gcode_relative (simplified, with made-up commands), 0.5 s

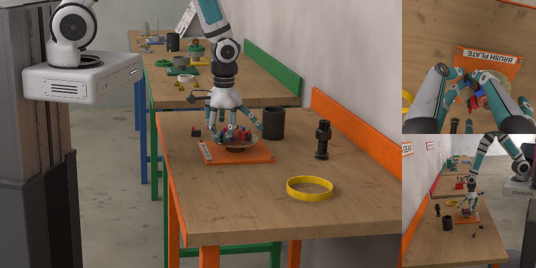R 423 184 78, 1 0 -100, 33 94 0, 157, tips 0 -26 146, 12 -5 148, 68 94 130, -69 95 129, -11 -4 148. Base. Camera 789 -1283 595, -27 91 -32, 96 29 1

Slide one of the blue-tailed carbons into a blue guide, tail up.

G91 G1 X4.4 Y9.1 Z-7.0 A2.9 B2.4 C-2.2 S157.5
